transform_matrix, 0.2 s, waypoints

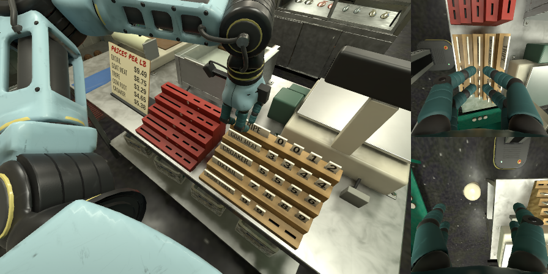R 375 -426 340, 0 0 -100, 0 100 0, 112, tips 19 -66 131, 19 66 131, -19 66 131, -19 -66 131. L 407 176 292, 21 0 -98, 98 0 21, 10, tips 19 13 131, 19 -13 131, -19 -13 131, -19 13 131. Base. Head 39 50. Camera 112 47 599, 50 40 -77, 63 -78 0
right matrix: -1.000 0.000 -0.002 0.375 0.000 1.000 0.002 -0.426 0.002 0.002 -1.000 0.340; gripper: 0.112; thumb: 0.019 -0.066 0.131; index: 0.019 0.066 0.131; middle: -0.019 0.066 0.131; ring: -0.019 -0.066 0.131
left matrix: 0.003 0.978 0.206 0.407 1.000 -0.002 -0.004 0.176 -0.004 0.206 -0.978 0.292; gripper: 0.010; thumb: 0.019 0.013 0.131; index: 0.019 -0.013 0.131; middle: -0.019 -0.013 0.131; ring: -0.019 0.013 0.131
base: 0.000 0.000 0.000
head: 0.680 0.874

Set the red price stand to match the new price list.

right matrix: -1.000 0.000 -0.002 0.375 0.000 1.000 0.001 -0.425 0.002 0.001 -1.000 0.340
left matrix: -0.001 0.979 0.205 0.400 1.000 0.002 -0.003 0.182 -0.004 0.205 -0.979 0.228; ring: -0.019 0.014 0.131
